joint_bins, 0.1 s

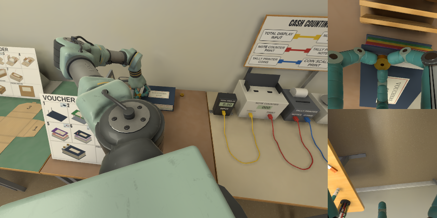R joints 38 106 -57 81 -101 89 105, 245 -707 199, 0 0 -100, 90 44 0, 142, tips 0 -101 134, 88 51 134, -88 50 134. L joints 88 114 -115 83 -106 74 52, 113 721 65, 1 0 -100, -26 97 0, 20, tips 0 18 131, 16 -9 131, -15 -8 131. Torso joints 409. Base. Head 72 47. Camera 46 75 643, 21 64 -74, 95 -32 0

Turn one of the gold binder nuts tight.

128 128 128 128 128 128 128 255 128 128 128 128 128 128 128 128 128 123 128 130 130 130 123 88 8 128 128 128 128 128 128 128 128 128 128 128 128 128 128 128
